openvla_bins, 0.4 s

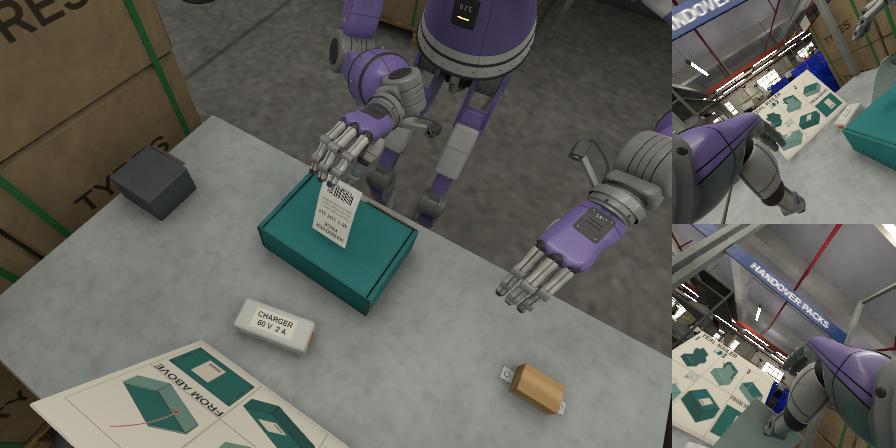R 5 -65 570, -50 86 10, -29 -6 -96, 76, tips 15 1 124, 21 93 126, 4 92 125, -12 92 122. L 269 79 538, -30 68 67, 70 -32 64, 76, tips 15 -1 124, 21 -92 125, 4 -92 126, -12 -93 122. Base. Camera 702, 2 -51 -86

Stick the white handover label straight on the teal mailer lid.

131 136 141 140 109 130 201 128 128 129 128 128 128 128 128 128 128 128 128 128 128 128 128 128 128 203 128 128 128 128 128 128 128 128 128 128 128 128 128 128 128
